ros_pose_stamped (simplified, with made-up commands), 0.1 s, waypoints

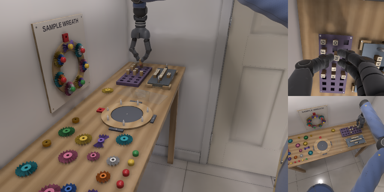R 961 -509 90, 0 0 -100, -95 -30 0, 7, tips 0 -16 177, 15 12 177, -15 15 179. Base. Camera 218 540 478, 51 -74 -45, -82 -57 0
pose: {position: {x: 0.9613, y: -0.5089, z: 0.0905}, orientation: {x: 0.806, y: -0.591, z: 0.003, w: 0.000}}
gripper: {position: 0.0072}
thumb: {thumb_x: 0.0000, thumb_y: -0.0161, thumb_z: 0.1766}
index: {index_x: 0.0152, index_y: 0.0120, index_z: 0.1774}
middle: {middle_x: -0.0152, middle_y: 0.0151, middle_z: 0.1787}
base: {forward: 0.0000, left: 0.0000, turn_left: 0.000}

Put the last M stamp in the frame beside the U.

pose: {position: {x: 0.9442, y: -0.5096, z: 0.0973}, orientation: {x: 0.806, y: -0.592, z: 0.003, w: 0.003}}
gripper: {position: 0.0000}
thumb: {thumb_x: 0.0000, thumb_y: -0.0104, thumb_z: 0.1743}
index: {index_x: 0.0152, index_y: 0.0107, index_z: 0.1768}
middle: {middle_x: -0.0152, middle_y: 0.0100, middle_z: 0.1770}
